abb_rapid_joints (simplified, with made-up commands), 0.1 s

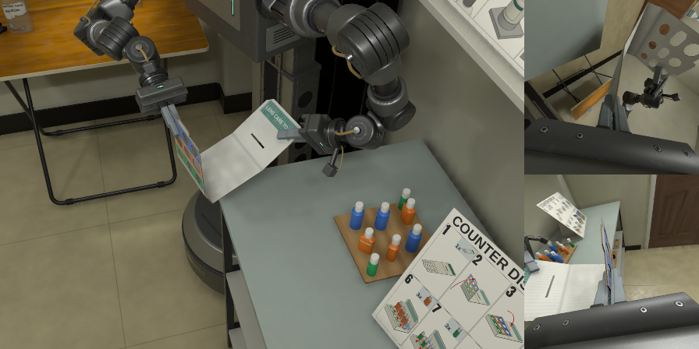R joints 60 -6 -64 98 -50 -30 75, 428 273 1065, 12 89 -45, 99 -14 -1, 2. L joints 141 58 105 131 66 43 -23, 220 405 1035, 43 -81 -41, 55 -13 83, 1. Torso joints 770. Base. Camera 898 1197 1964, -43 -55 -71, -80 60 2
T_ROB_R: MoveAbsJ [59.9,-6.3,-64.3,97.6,-49.8,-30.2,74.6], v10, fine, tool0;
T_ROB_R: g_MoveTo 1.8;
T_ROB_L: MoveAbsJ [141.0,57.5,104.7,131.4,66.2,42.9,-22.5], v10, fine, tool0;
T_ROB_L: g_MoveTo 1.4;
Set_torso [769.6];
Set_base [0.0,0.0,0.0];

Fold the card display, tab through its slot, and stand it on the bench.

T_ROB_R: MoveAbsJ [61.2,-8.2,-68.8,98.6,-46.7,-35.3,65.2], v200, fine, tool0;
T_ROB_R: g_MoveTo 0.0;
T_ROB_L: MoveAbsJ [141.0,58.0,104.5,132.4,66.4,41.2,-18.6], v40, fine, tool0;
T_ROB_L: g_MoveTo 0.0;
Set_base [-0.1,0.0,0.0];
